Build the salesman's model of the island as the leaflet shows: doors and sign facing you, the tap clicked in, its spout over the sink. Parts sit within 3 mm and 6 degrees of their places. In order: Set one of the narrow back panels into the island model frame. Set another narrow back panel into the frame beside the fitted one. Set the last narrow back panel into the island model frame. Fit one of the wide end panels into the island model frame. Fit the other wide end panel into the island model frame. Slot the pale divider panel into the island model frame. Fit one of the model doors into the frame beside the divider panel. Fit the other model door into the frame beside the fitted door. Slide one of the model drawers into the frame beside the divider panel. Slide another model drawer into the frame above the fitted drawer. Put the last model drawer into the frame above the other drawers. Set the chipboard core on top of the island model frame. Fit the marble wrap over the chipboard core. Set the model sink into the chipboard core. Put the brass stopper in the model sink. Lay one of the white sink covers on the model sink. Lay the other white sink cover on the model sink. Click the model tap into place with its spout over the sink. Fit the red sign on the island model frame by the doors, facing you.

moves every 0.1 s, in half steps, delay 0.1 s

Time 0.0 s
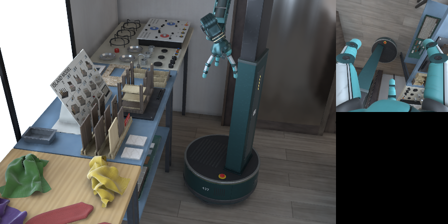C533 R561709666500600500412500548148t500416653i573542653m427542653e562685729

hold
B500500498
B500500492
B500500484
B500500476
R499500501 B500500469
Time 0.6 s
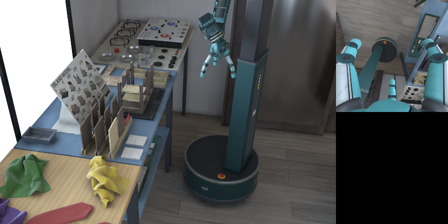C533 R558710667500600500414500551148t500416653i573542653m427542653e561685730

B500500462
R499500501 B500500455
B500500448
B500500442
B500500437
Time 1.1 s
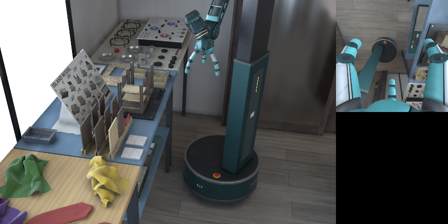C533 R540710675500600500423500564148t500416653i573542653m427542653e554685736

R499500501 B500500433
B500500429
B500500425
B500500421
B500500419
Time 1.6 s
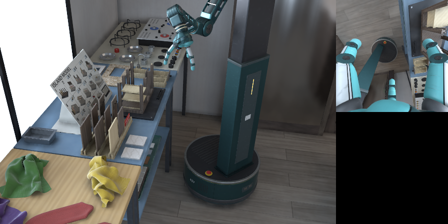C533 R515710693500600500443500582148t500416653i573542653m427542653e545685748

B500500417
B500500417
B500500417
B500500418
B500500419
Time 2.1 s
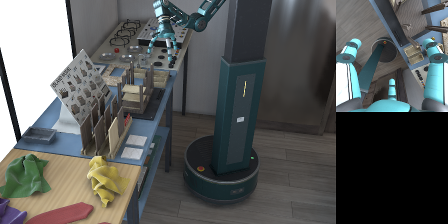C533 R493710723500600500471500596148t500416653i573542653m427542653e539685765

B500500421
B500500424
B500500428
B500500432
B500500437
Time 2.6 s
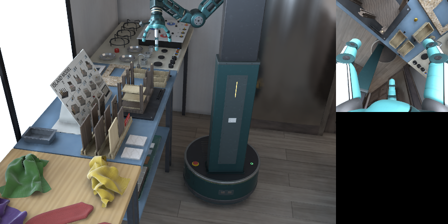C533 R483710754500600500500500600148t500416653i573542653m427542653e539685782

B500500442
B500500449
B500500455
B500500462
B500500469
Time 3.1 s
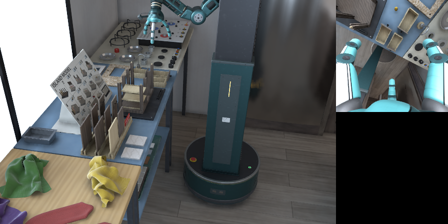C533 R481710779500600500521500598148t500416653i573542653m427542653e542685796

R500498497 B500500476
B500500483
R500500497 B500500491
B498500498
B493500501
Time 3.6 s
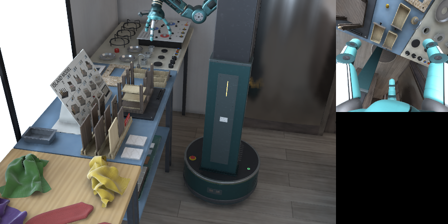C533 R481709785500600500527500596148t500416653i573542653m427542653e543685799

B486500501
B478500500
B470500500
B463500500
B456500500
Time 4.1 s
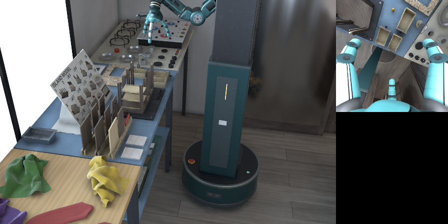C533 R478709775500600500527500596148t500416653i573542653m427542653e541685790

B451500500
B446500500
B441500500
B436500500
B433500501
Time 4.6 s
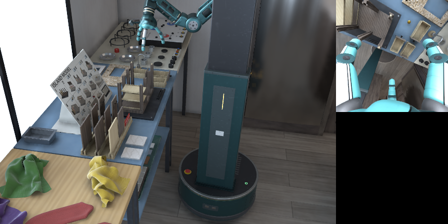C533 R471710746500600500527500596148t500416653i573542653m427542653e533685763

B432500501
B430500500
B429500500
B429500500
B430500500
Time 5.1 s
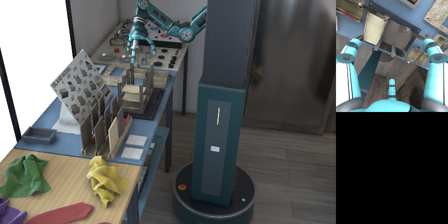C533 R460710709500600500526500596148t500416653i573542653m427542653e523685727

B431500500
B434500500
B438500500
B443500500
B448500500
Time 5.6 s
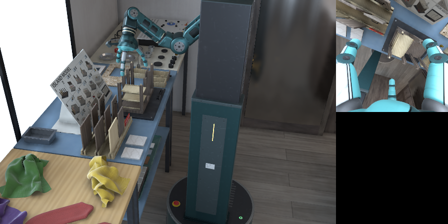C533 R451710674500600500526500596148t500416653i573542653m427542653e513685691

B453500500
B459500500
B465500500
B473500500
B480500500
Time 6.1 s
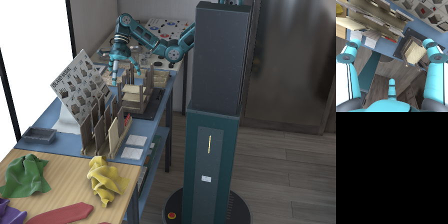C533 R445710652500600500526500596148t500416653i573542653m427542653e507685667

B488500500
B495500501
B499500502
B500500506
B500500510
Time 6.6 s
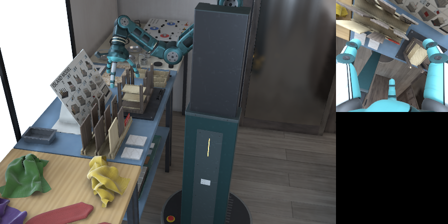C533 R444710647500600500526500597148t500416653i573542653m427542653e505685661

B500500515
B500500519
B500500523
B500500526
B500500530
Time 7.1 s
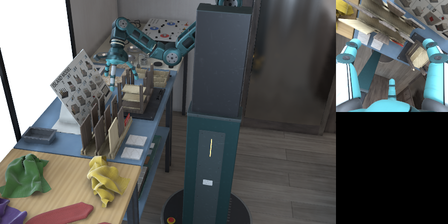C533 R443710639500600500519500598148t500416653i573542653m427542653e504685658

B500500534
B500500538
R500500497 B500500542
B500500545
B500500548
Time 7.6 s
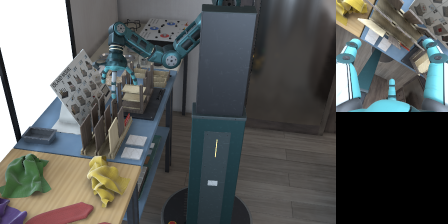C533 R445710621500600500504500600148t500416653i573542653m427542653e502685649

B500500552
B500500555
B500500559
B500500562
R501500499 B500500565
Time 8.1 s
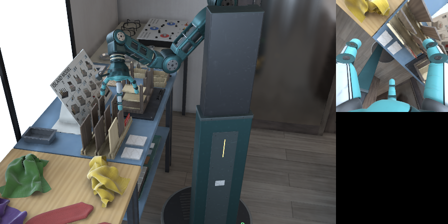C533 R450710600500600500485500599148t500416653i573542653m427542653e501685639

B500500567
B500500569
B500500572
B500500575
B500500577
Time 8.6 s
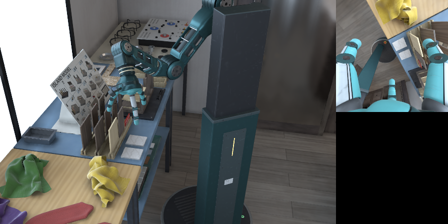C533 R464710572500600500459500591148t500416653i573542653m427542653e503685624

B500500578
B500500580
B500500582
B500500583
R501498499 B500500585
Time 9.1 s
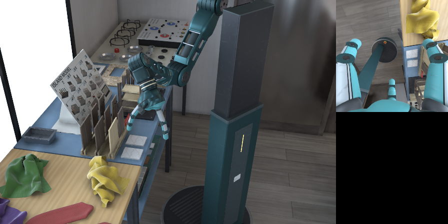C533 R488710547500600500434500575148t500416653i573542653m427542653e510685608

B500500585
B500500587
B500500587
B500500588
B500500588
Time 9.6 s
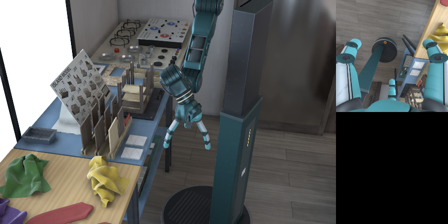C533 R526709528500600500412500547148t500416653i573542653m427542653e525685591

B500500587
B500500587
B500500587
B500500587
B500500586
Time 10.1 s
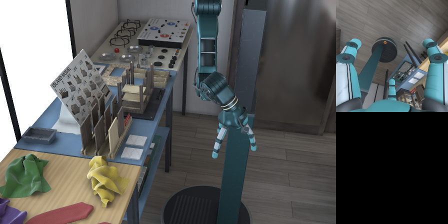C533 R560709523500600500402500519148t500416653i573542653m427542653e539685584

B500500584
B500500583
R499500501 B500500582
B500500581
B500500579
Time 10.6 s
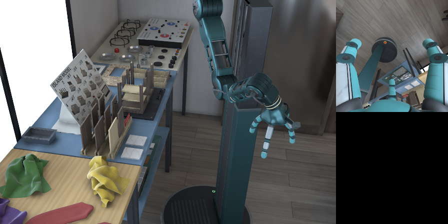C533 R596709529500600500401500487148t500416653i573542653m427542653e557685581

B500500578
B500500575
B500500573
B500500570
B500500567
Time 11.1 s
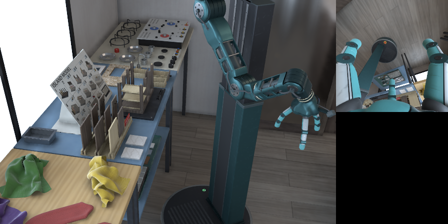C533 R628709546500600500410500457148t500416653i573542653m427542653e577685584

B500500565
B500500562
B500500559
B500500555
B500500552
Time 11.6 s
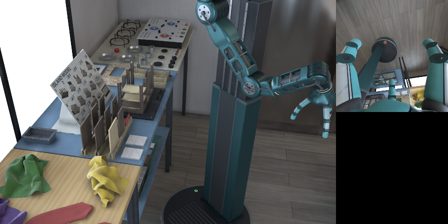C533 R646709563500600500421500439148t500416653i573542653m427542653e587685588

R499500499 B500500549
B500500545
B500500541
B500500538
B500500535
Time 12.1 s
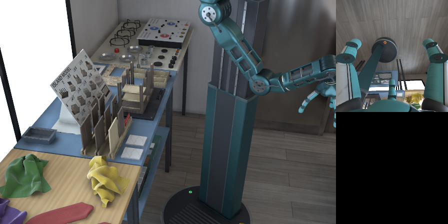C533 R657710579500600500433500426148t500416653i573542653m427542653e595685594

B500500531
B500500526
B500500522
B500500519
R499500499 B500500515
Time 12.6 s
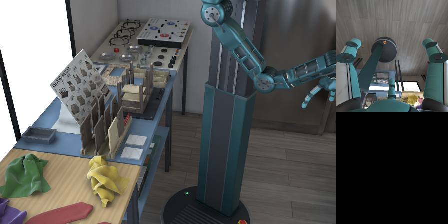C533 R664710590500600500441500419148t500416653i573542653m427542653e601685599

B500500510
B500500506
hold
hold
R499500496
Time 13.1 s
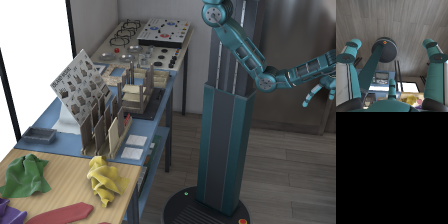C533 R665710592500600500443500418148t500416653i573542653m427542653e602685600

R494502475496500499500t500506500i495497500m505497500
R492502449490502496500t500512500i490494500m510494500
R488504419487504493500t500511500i490494500m510494500
R483506401484504493500t500509500i491495500m509495500
R481508392482504493500t500506500i491495500m509495500
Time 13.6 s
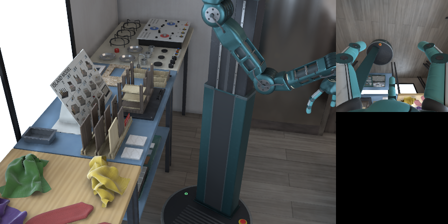C533 R663710578503600493441496419128t500427653i562536653m438536653e600685596

R479506394482504493500t500505500i491495500m509495500
R472506395482502493500t500505500i491495500m509495500
R468506397480502494500t500507500i491495500m509495500
R462504399480502497500t500508500i491495500m509495500
R458502401480502497500t500508500i490494500m510494500
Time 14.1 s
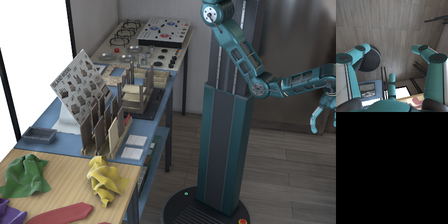C533 R656712549509597476439486422101t500437653i550529653m451529653e594685586

R455502404480502497500t500508500i490494500m510494500
R451504405482502499500t500508500i490494500m510494500
R445502408482502501500t500508500i490494500m510494500
R440500408480502503500t500508500i489494500m511494500
R435500412480502503500t500511500i489494500m511494500
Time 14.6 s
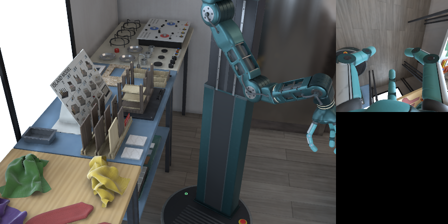C533 R642713522510591459437474427071t500450653i535520653m465520653e587684578

R432500418482500504500t500512500i489493500m511493500
R428500419483500506500t500513500i489494500m511494500
R425500422483500506500t500513499i494497499m506497499
R421500426483500506500t500513499i496497499m504497499
R418500429483500508500t500505498i493496497m507496497
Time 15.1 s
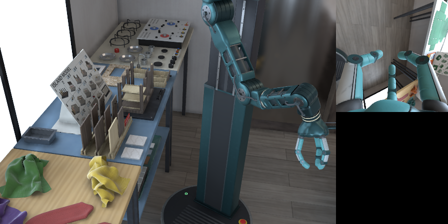C533 R621713497506582443439458433035t500471652i521512652m479512652e577684570

R415498435484500510500t500517492i475485486m525486486
R411498436484500510500t500503501i500500501m500500501
R408498442486498511500t500499502
R407498446486498511500t500496504i512507506m488507506
R404498449489498511500t500500501
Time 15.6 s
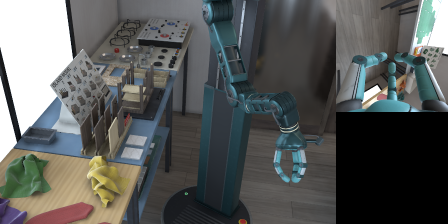C533 R599712481500575434444445438023t500477652i516509652m484509652e569684566

R401500454490498513500
R400498459489498514500
R397500464489498514500
R395500468490498516500
R394500473493498516500
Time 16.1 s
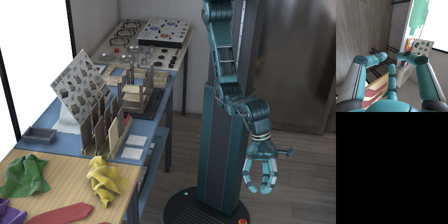C533 R571712469493567426453433443028t500478652i519511652m481511652e558684563

R394500478494498517500
R393502483494498517500
R391502490496496516500
R390502494497496517500
R391502498499496518500
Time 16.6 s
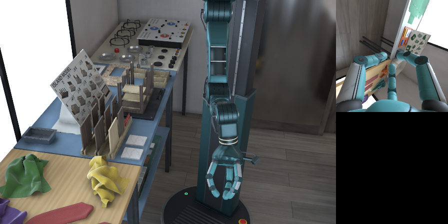C533 R538712463485561422467423446028t500478652i519511652m481511652e544683562

R391504504500496517500
R391506509500496517500
R391506515503496517500
R394506521503496517500
R394506524503496517500
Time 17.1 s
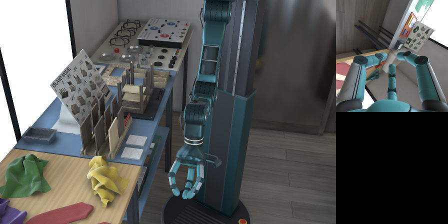C533 R508713466479559422482419444028t500478652i519511652m481511652e533683563

R395508531506496517500
R397508535507496516500
R399510541508496514500
R402510543510496516500
R404510548511494514500
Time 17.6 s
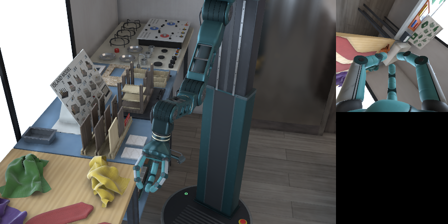C533 R483716475475560424495421439028t500478652i519511652m481511652e524683566

R406512553511494514500
R408512558513496513500
R411512563513496513500
R413512566514494511500
R418514570514494509500
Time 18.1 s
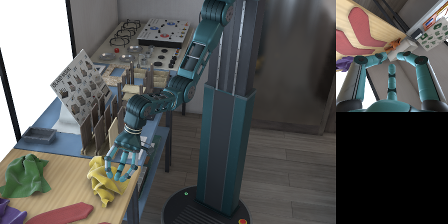C533 R457719490471565430509429430028t500478652i519511652m481511652e513682571

R422512575514496509500
R425514577517496509500
R429514582518494507500
R433514583517494506500
R436514586517494506500
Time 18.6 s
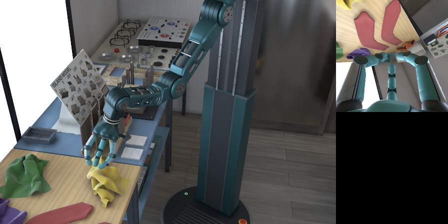C533 R436723512470573439518441421028t500478652i519511652m481511652e504682578

R440514590518496504500
R446514593518496504500
R450514595518496501500
R453514597520494500500
R456514597520494500500
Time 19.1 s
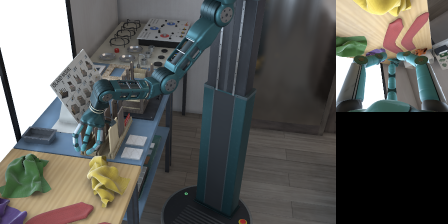C533 R421727537471582450523455414028t500478652i519511652m481511652e497682587

R461514600518496499500
R466512602520496497500
R471512605520496497500
R477512605518496496500
R481512606518496493500
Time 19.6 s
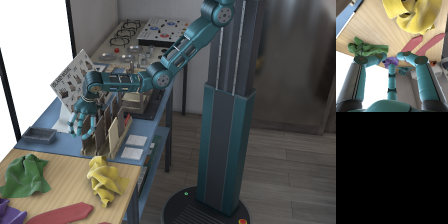C533 R411731566475590464527471408028t500478652i519511652m481511652e491681596

R484510606518496493500
R488510607518496493500
R492510609520496492500
R498508606518496490500
R501506606517496489500
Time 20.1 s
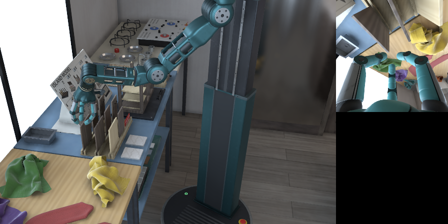C533 R408734598485597481530486406028t500478652i519511652m481511652e486681608

R508506608518496487500
R511504608518496487500
R511506605516496487500
R511504599516496487500
R510502581513498490500
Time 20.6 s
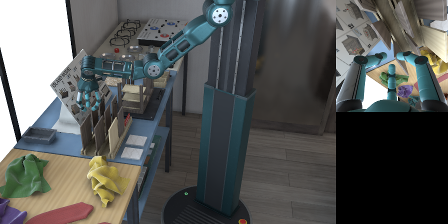C533 R410736628497600496532497405028t500478652i519511652m481511652e484680618

R507502552509498494500
R504502527506498497500
R501500507
hold
hold
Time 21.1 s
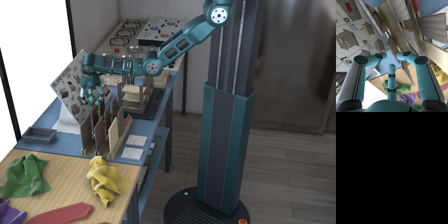C533 R411736635500600500533500406028t500478652i519511652m481511652e483679621

hold
hold
R499516496
R499534493500498503500
R499540493
R501536496500498500500
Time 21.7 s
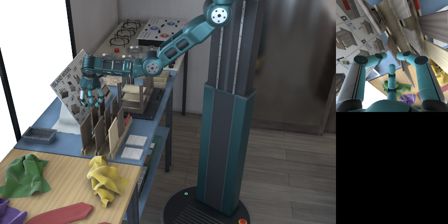C533 R411740635499600500534500406028t500478652i519511652m481511652e484680620

R500520500
hold
hold
Rt500502500i498499500m502499500
Rt500504500i496497500m504498500
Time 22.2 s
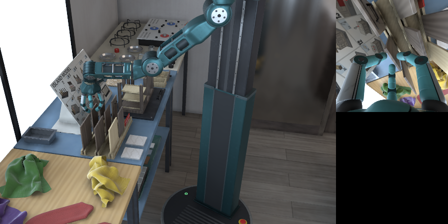C533 R411745634499600500535500406028t500478652i519511652m481511652e483679620

Rt500504500m504498500
Rt500504500i495497500m504497500
Rt500504500i495497500m504497500
Rt500504500i495497500m504497500
Rt500504500i495497500m505497500
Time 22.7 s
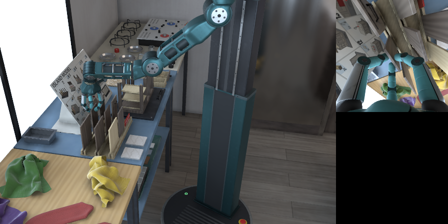C533 R411745634499600500535500406014t500484652i513507653m486508653e483679620

Rt500504500i497498500m505497500
Rt500500501i500500499m505497499
Rt500499500m506497499
Rm506496499
Rt500501499i498499499m504498499
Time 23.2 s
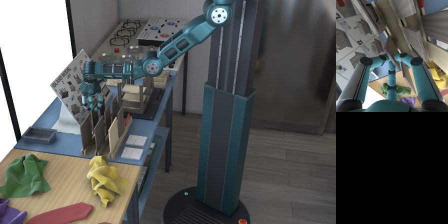C533 R411745634499600500535500406009t500486653i513508653m492505653e483679620

Rt500511495i485491492m512493491
Rt500520489i474485482m523487481
Rt500524485i467481473m530483473
Rm528484475
hold
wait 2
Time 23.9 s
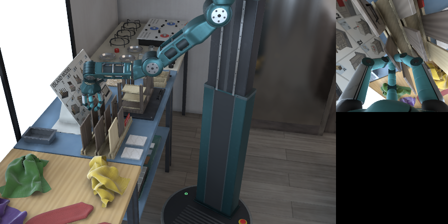C533 R411745634499600500535500406001t500493649i512507652m495503651e483679620

R500480500
R499460501
R497450508
R496444518
R490432532
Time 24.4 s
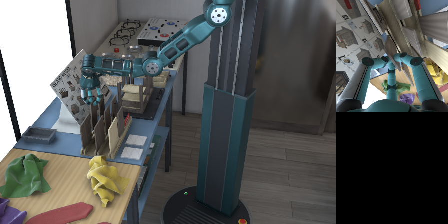C533 R411736636499600500535500406001t500494649i512507652m495503651e484680620

R484420544
R484414549500502497500
R486410551
R484410552
R487412552
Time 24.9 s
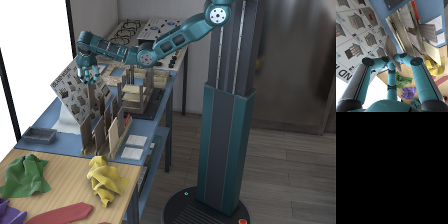C533 R407714648500600500534500406001t500494649i512507652m495503651e478672626

R497422554
R511436557500502497500
R525454560
R536468562
R552484567
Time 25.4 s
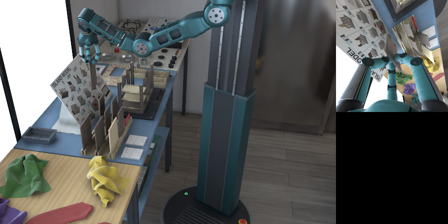C533 R410696665501600500533499406001t500494649i512507652m495503651e475665637

R565496571501502499500
R572504572500502497500
R575508572
R573508571500500497500
R569508567
